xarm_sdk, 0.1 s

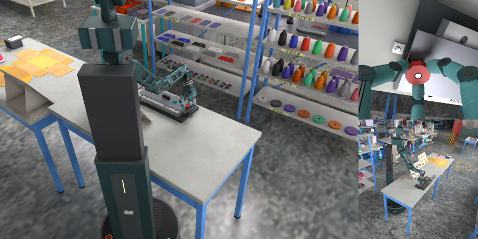R 449 -301 77, 9 8 -99, 71 70 12, 29, tips 0 -23 152, 19 11 152, -20 12 152. Base. Camera -1118 -319 1204, 78 4 -62, 4 -100 -1
arm.set_servo_cartesian([449.0, -301.1, 77.2, 173.0, 0.2, 134.6])
arm.set_gripper_position(165)
arm.move_thumb(0.0, -22.7, 152.0)
arm.move_index(18.9, 10.9, 152.3)
arm.move_middle(-20.3, 11.7, 151.9)
base.move(0.0, 0.0, 0.0)

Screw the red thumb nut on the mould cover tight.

arm.set_servo_cartesian([449.7, -300.8, 77.1, 172.7, -0.2, 106.6])
arm.set_gripper_position(79)
arm.move_thumb(0.0, 1.1, 140.1)
arm.move_index(-9.0, -6.0, 133.3)
arm.move_middle(6.7, -4.3, 133.9)
base.move(-0.1, 0.0, 0.0)
